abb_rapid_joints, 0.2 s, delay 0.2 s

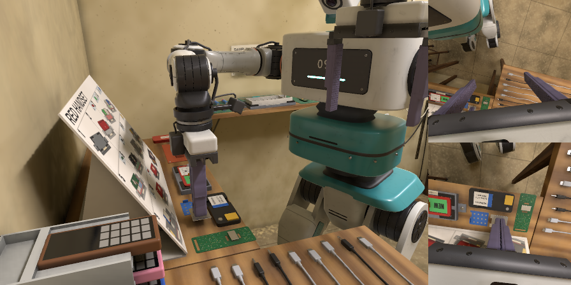R joints 95 9 -92 70 -85 91 -96, 521 -16 32, 0 0 -100, 39 92 0, 1. L joints 134 48 -92 121 131 -100 76, 293 179 219, 0 0 -100, 0 100 0, 128. Torso joints 283. Base. Camera 819 423 358, -58 -74 -34, -78 62 -4
T_ROB_R: MoveAbsJ [95.2,8.7,-91.7,69.7,-84.9,90.9,-96.3], vmax, fine, tool0;
T_ROB_R: g_MoveTo 0.8;
T_ROB_L: MoveAbsJ [134.1,48.4,-92.2,121.2,131.5,-100.4,76.2], vmax, fine, tool0;
T_ROB_L: g_MoveTo 128.0;
Set_torso [282.8];
Set_base [0.0,0.0,0.0];

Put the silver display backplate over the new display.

T_ROB_R: MoveAbsJ [96.6,18.8,-90.7,82.9,-84.0,92.1,-93.0], vmax, fine, tool0;
T_ROB_R: g_MoveTo 0.2;
Set_base [-0.1,0.0,0.0];
